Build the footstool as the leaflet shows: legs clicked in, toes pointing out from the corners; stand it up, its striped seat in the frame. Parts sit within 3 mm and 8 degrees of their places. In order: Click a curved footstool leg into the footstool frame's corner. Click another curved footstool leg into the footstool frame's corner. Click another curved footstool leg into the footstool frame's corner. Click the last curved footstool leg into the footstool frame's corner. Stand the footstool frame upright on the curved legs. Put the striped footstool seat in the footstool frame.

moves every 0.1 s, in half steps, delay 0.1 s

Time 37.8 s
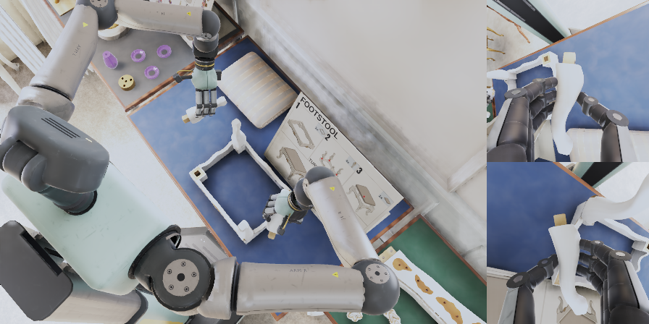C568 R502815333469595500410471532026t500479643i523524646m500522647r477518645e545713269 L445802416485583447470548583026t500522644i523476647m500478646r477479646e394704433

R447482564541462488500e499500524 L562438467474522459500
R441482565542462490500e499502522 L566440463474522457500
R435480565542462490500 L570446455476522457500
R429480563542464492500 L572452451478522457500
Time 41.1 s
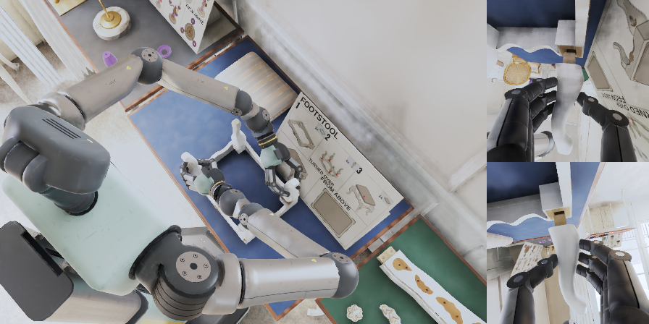C568 R436814371440546565424490436026t500479644i523524646m500522646r477518645e534749279 L513816352540547422587506549026t500522644i523476646m500478646r477479646e415740415

R498510500 L498508500
R496510498 L496510500
R496510498 L496510500
R498510498 L498510500
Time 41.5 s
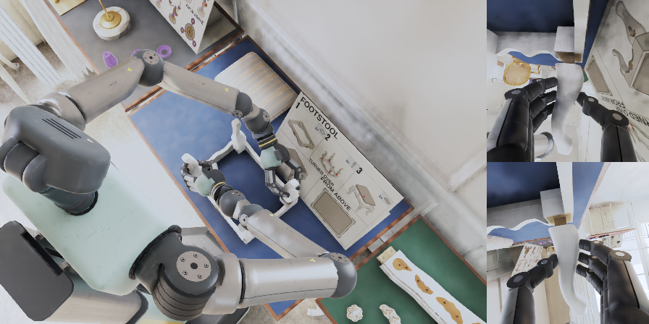C568 R436817371440546565424491436026t500479644i523524646m500522646r477518645e533751279 L512819352540547422587506549026t500522644i523476646m500478646r477479646e415742414

R498510500 L498508500
R498510500 L498508498
R498510498 L498510500
R498506498 L496506500
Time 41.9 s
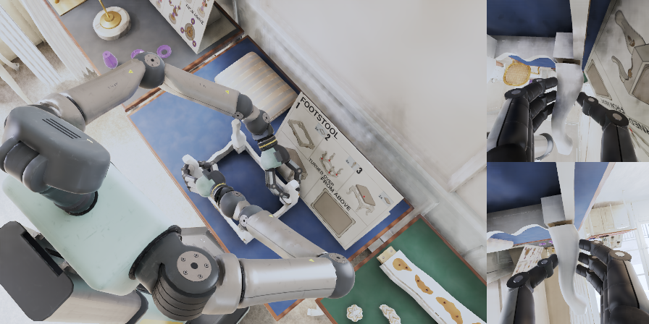C568 R436819371440546565424490436026t500478644i523524646m500522646r477517645e532752279 L513821352540547422587506549026t500522644i523476646m500478646r477479646e416743413

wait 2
L498498500
hold
R498500500 L498500500
R498504500 L498504500
R498510500 L498508500
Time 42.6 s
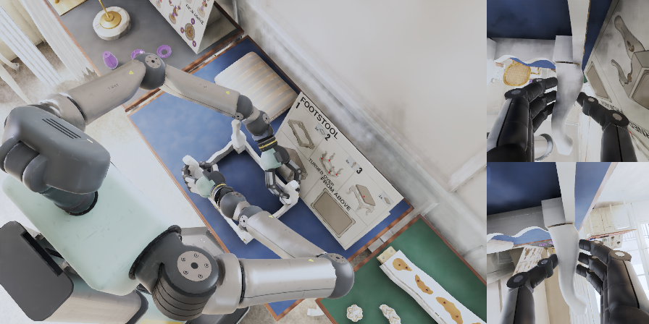C568 R436820371440546565424491436026t500478644i523524646m500522646r477517645e532752279 L513822352541547422587506549026t500522644i523476646m500478646r477479646e416743413

R498514498 L496514500t500472487i500521493
R498520498 L496520500
R500524498 L498526500
R502526498t500529486m500482494 L496528502t500470485i500519494m500516495
